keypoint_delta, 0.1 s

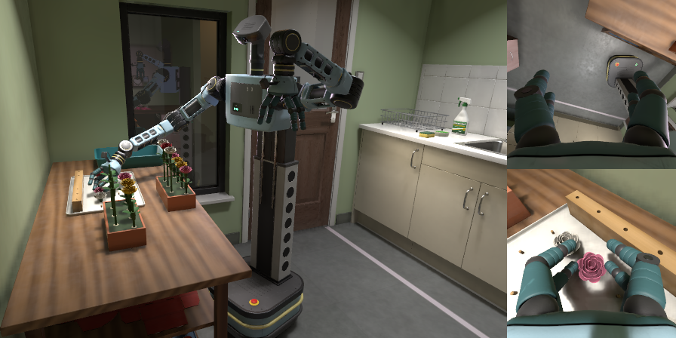R -650 525 1404, -29 56 -77, -94 0 35, 40, tips 19 -28 131, 19 29 131, -19 29 131, -19 -29 131. L 86 160 1007, 0 100 0, -71 0 70, 112, tips 19 66 131, 19 -66 131, -19 -66 131, -19 66 131. Base. Camera 578, 1 29 96, 100 -3 0

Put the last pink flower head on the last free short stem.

R500490500496499502505499499t500500500i500500500m500494498r500506499 L500500500 B500500500
